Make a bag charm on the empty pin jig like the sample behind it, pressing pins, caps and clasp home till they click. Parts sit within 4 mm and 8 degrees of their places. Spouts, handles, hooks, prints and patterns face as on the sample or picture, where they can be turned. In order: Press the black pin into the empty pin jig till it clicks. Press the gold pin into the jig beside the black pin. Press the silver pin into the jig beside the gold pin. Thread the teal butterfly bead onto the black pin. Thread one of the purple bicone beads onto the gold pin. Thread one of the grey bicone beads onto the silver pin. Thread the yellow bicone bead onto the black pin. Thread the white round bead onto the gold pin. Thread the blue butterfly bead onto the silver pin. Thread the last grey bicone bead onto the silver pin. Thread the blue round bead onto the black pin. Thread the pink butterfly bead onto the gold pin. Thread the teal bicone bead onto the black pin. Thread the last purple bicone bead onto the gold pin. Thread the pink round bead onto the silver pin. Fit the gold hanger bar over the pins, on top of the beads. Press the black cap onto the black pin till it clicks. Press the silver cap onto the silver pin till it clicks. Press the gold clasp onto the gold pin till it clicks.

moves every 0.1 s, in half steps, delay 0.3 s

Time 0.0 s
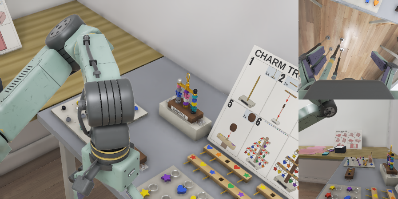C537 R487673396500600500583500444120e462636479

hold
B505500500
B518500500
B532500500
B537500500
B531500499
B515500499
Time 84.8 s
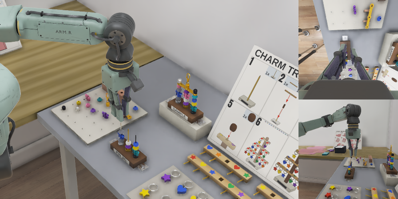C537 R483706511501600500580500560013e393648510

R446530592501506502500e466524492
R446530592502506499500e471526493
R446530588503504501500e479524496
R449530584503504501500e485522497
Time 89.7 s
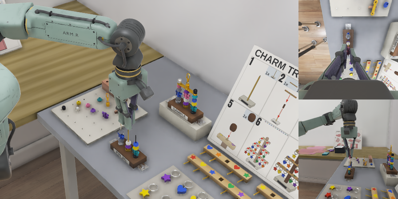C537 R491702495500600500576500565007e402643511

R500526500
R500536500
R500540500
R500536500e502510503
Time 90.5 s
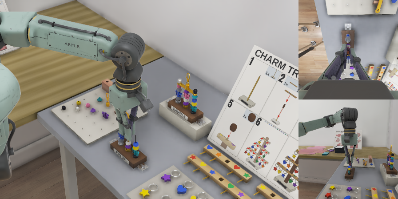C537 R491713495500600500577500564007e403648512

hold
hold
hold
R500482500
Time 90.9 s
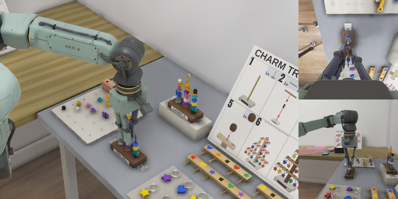C537 R491714495500600500577500564014e403648512

R500458500
R497430504500496500500
R495412512500492500508e491460484
R486428536500488500500e480468484
R473460559500486500500e470488487
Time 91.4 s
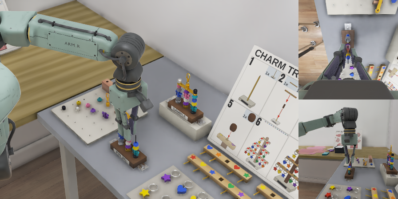C537 R491708495500600500577500564014e402644511

R463496581498484501500e461508492
R458524593498484501500e461522497
R458538597500484500500e462528498
R458540597503484501500e467526498
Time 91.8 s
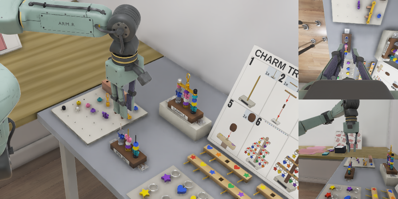C537 R487695505500600500570499571022e396641508

R457540598503484501500e474526499
R457538595502484499500e479526500
R457540595500484500500e485526502
R458544593503484501500e490526503
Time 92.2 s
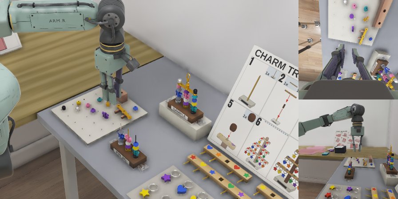C537 R478703526500600500561500579022e389647508

R464554582503484501500e496528505
R471562567503484501500
R483556539503488501500
R494540515502490499500
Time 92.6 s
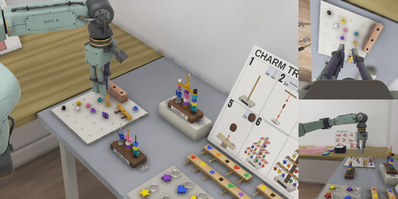C537 R468712546500600499551500586022e386653509

R502520503
hold
hold
hold
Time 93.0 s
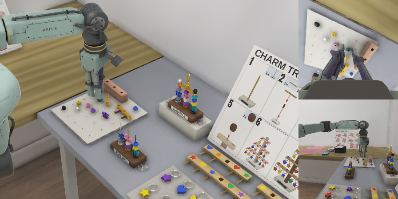C537 R465722553500600500543500590022e386659510

R500514500500504500500
R500526500500508500500
R500524500
R500514500
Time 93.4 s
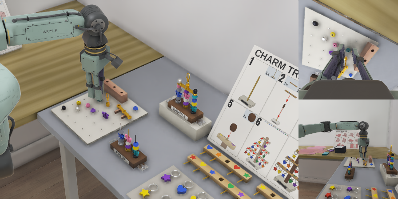C537 R465723553500600500543500590022e386659510

R500506500
hold
hold
R500500500500500500490
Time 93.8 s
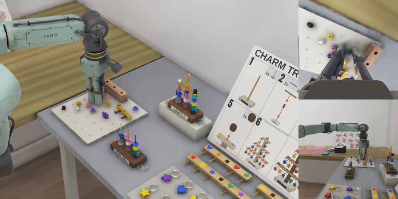C537 R465727553500600500546500589022e386661510

hold
hold
hold
hold
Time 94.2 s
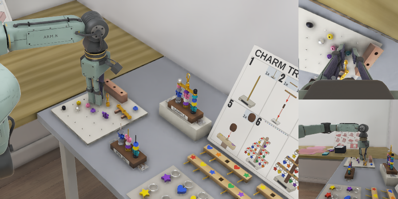C537 R465728553500600500546500589017e386661510

R500500500500500500495
R500490500
R500476500
R502452495e503468496
R506426485
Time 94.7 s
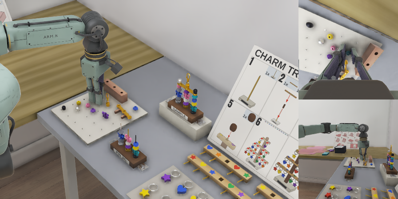C537 R465727553500600500546500589016e386661510

R515420466500502500500
R527438441498504501500
R536460422498506501500e509468495
R542478412500506500500
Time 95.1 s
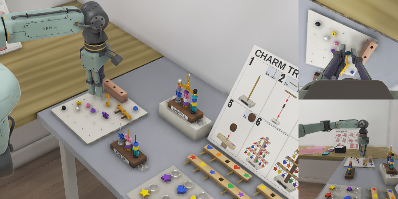C537 R466715551501600500546499589016e386653509

R543488409498504501500
R545492405498504501500
R545492408498504501500e525482504
R545490408499504498500e530480504
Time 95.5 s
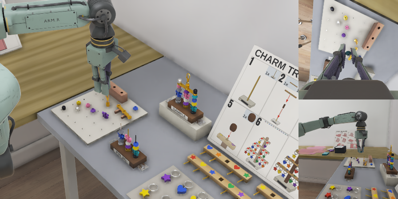C537 R474707534500600501550499587016e388648508

R544490406499506498500e535484505
R542492407e541484507
R542494412497504499500e547484506
R541496417497504499500
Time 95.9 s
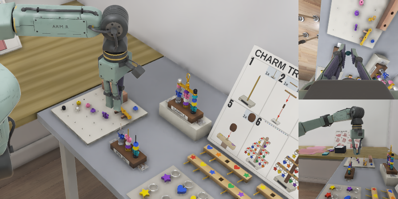C537 R484705513500600501553499585016e395644509

R532500434498504501500
R519506457498504501500
R509508479
hold
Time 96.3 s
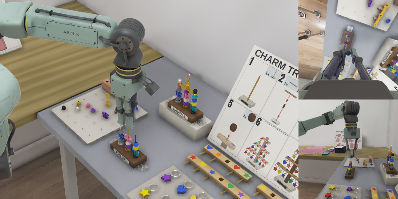C537 R493703494500600501555500583016e406641510

hold
R500500500
hold
R500502500
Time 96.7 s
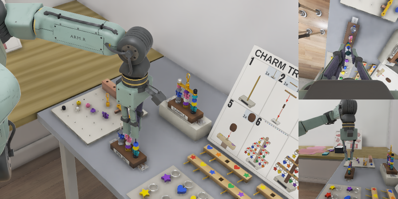C537 R495704490500600500556500583016e407641511

R500504500
R502508499502500499500
R502512499
R500520500
R498530501
R500532500
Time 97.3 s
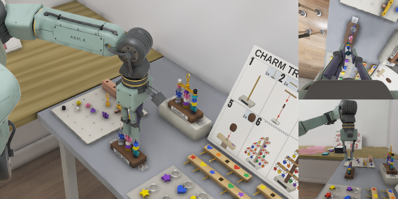C537 R495706490500600500556500583016e408642511

R502522499
R502508499500500500510
R500502500500500500506
hold
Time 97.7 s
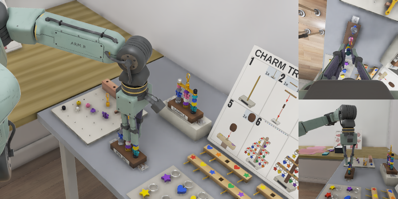C537 R495712490500600500556500583016e408644512

hold
R500500500
hold
hold
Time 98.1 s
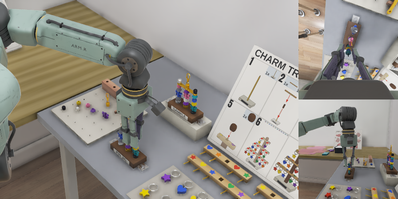C537 R495712490500600501557500582022e408645512

R500482500
R499462503e492478493
R490446515500498500500
R478442531500496500500
R464468555500492500500
R453502572498490501500
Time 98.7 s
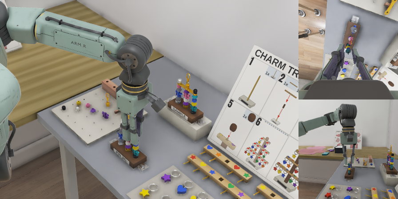C537 R495707490500600501556499583022e406641511

R448528582498488501500e441522492
R445538586500488500500e441522489
R444538584502488499500
R444538584502488499500
